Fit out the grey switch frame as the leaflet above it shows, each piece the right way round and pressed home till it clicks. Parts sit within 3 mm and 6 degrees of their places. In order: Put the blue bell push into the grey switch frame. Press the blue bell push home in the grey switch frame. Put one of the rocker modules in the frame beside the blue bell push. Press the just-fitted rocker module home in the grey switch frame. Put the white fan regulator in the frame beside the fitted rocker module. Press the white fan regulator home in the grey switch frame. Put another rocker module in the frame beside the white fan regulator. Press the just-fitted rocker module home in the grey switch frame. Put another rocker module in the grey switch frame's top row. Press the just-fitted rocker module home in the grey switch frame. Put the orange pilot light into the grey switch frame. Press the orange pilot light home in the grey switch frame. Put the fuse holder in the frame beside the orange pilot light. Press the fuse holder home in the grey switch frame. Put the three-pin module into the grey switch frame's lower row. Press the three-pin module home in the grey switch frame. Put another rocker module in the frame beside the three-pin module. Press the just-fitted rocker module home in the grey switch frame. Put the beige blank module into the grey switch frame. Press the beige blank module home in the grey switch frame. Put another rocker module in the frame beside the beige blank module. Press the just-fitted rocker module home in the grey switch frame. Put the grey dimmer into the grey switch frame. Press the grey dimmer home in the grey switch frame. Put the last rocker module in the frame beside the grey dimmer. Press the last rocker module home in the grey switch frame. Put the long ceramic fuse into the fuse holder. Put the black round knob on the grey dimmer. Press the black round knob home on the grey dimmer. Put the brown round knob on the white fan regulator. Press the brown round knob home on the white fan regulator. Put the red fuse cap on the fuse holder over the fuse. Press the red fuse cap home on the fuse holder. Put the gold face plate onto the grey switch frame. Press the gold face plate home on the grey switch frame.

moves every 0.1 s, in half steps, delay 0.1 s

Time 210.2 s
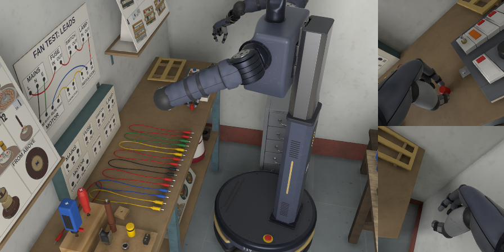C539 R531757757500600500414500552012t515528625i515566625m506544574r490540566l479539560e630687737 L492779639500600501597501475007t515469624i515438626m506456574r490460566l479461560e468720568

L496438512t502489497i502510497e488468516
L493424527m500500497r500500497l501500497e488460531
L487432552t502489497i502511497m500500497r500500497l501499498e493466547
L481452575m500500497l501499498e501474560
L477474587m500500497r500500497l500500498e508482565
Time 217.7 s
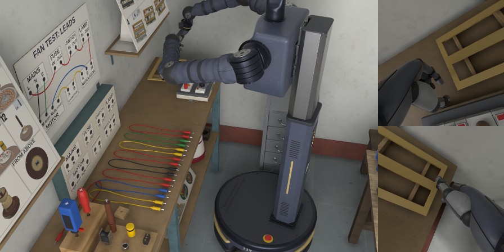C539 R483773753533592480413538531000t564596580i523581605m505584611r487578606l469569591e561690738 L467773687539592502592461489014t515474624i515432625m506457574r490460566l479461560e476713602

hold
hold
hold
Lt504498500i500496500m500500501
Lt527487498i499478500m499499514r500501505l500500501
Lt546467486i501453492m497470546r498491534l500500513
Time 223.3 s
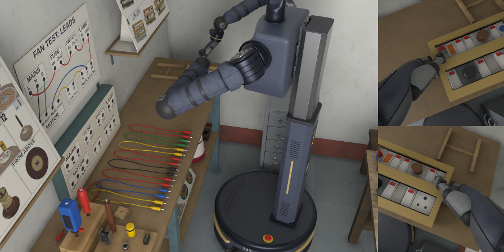C539 R518772711526586455412540525000t564596580i523580604m505584611r487578606l469569591e598687745 L503772653545586526589461477000t564405580i523420605m505416611r487421606l468431591e470725561

hold
R497502493 L502500504
R499504494 L504504505
R499506494 L504506505i502499500
R497508493497496500500 L504506505
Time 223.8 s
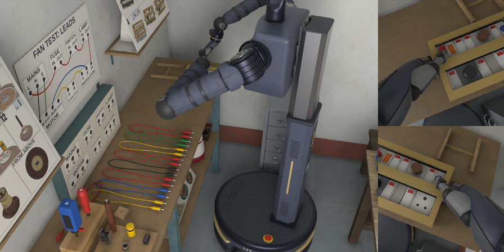C539 R518772711526586455412540525000t564596580i523580605m505584611r487578606l469569591e598687745 L503773653545586526589461477000t564405580i523420605m505416611r487421606l468431591e470725561

R499510492 L502506504
R500510493 L502508504i502500500
R500510493 L502512504
R500512493 L503512502501502498500
R501512498 L503510500i502498502
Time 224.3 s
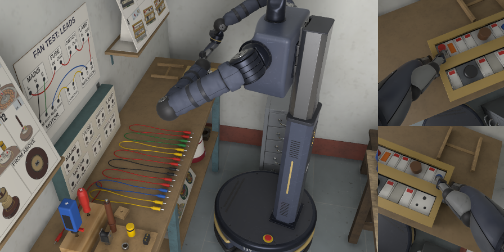C539 R518774711525585455411539524000t564596580i523580604m505584611r487578606l469569591e597688745 L503775653544586526589461477000t564405580i523421604m505416611r487421606l468431591e471726560

R501506508i501501501 L499504492
R503500510 L499500487i501499501
hold
Ri499500499 Li498501500
hold
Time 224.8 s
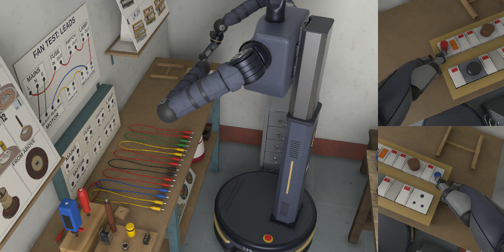C539 R519776712527585455411540523000t564596580i525581606m505584611r487578606l469569591e597688745 L503776651545585527589461476000t564405580i525419605m505416611r487421606l468431591e471727558

hold
R500490500 L498490499
R500482500502500501500 L497480500i500500499
R497482493 L500480507
R495486486 L504484515
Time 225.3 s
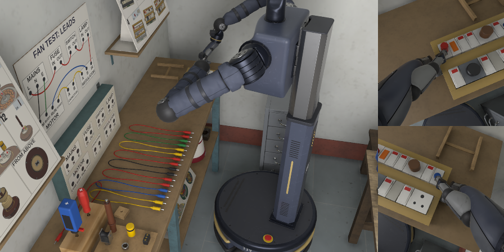C539 R519774712527585455411540523000t564596580i524581605m505584611r487578606l469569591e598688745 L502774651545585526589461476000t564405580i523420605m505416611r487421606l468431591e471726558

R494492481 L506492519
R495500479e484494501 L505502521
R498508486 L503510512
R499514494 L502512504
R501518498 L500518500
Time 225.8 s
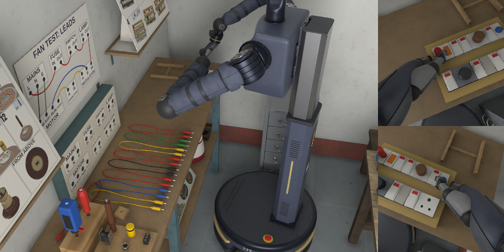C539 R517773708526586456411539523000t564596580i524581605m505584611r487578606l469569591e596687745 L504773655545585526589460476000t564405580i523420605m505416611r487421606l468431591e471727563

R502520501 L501520498
Ri499501501 L501520498i500499501e500500500
R503516500i499501502 Li499499502e499498502
hold
hold
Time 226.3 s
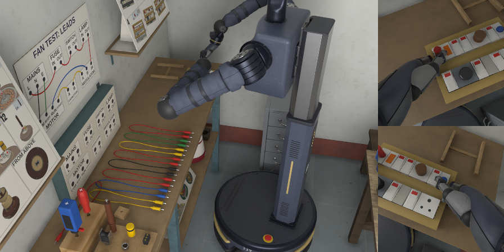C539 R517775708524586456410537523000t564596580i524579603m505584611r487578606l469569591e596687745 L503774655543586528590463476000t564405580i524421603m505416611r487421606l468431591e471727563

R504502501i499503502 L503502500i499497502
R506486502499498492500i499503502 L502486497
R505464511 L497464490496500495500i498498502
R504444518 L494444481i499500500
R510434524i500499499 L497434470i500501499
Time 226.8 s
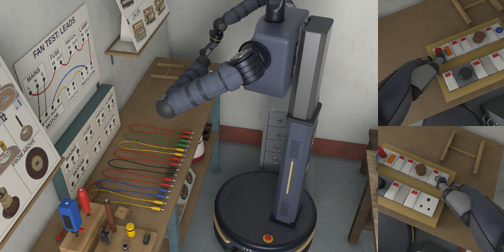C539 R517771709526586456411539523000t564596580i523581606m505584611r487578606l469569591e598686745 L503771655544586526589461476000t564405580i523418606m505416611r487421606l468431591e470725563

R511430530 L495432466
R506444529i501499499 L493444473i501501499e485464479
R505462524 L492462480
R502480514 L497480488
hold
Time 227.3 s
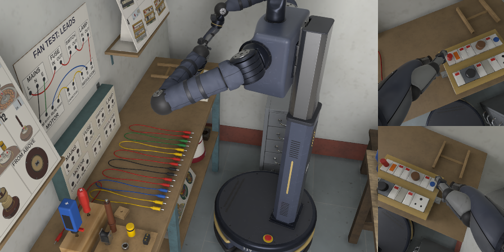C539 R520755716527586456411539523000t564596580i523580605m505584611r487578606l469569591e606683744 L501755647545586526589461477000t564405580i523420605m505416611r487421606l468431591e466717557

L500500500
hold
hold
hold
hold
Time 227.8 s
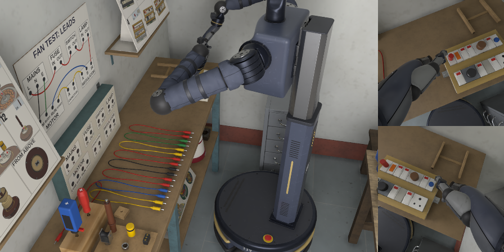C539 R520754717527585456411540522000t564596580i523580605m505584611r487578606l469569591e606683744 L501754647545585526589460476000t564405580i523420605m505416611r487421606l468431591e466716557

hold
hold
hold
hold
hold
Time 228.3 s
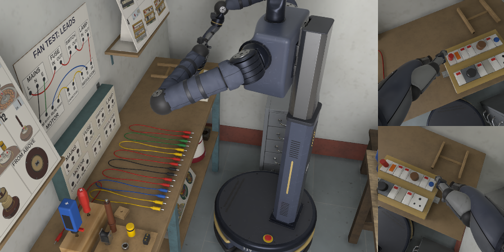C539 R520754717527585456411540522000t564596580i523580605m505584611r487578606l469569591e606683744 L501754647545585526589460476000t564405580i523420605m505416611r487421606l468431591e466716557

done
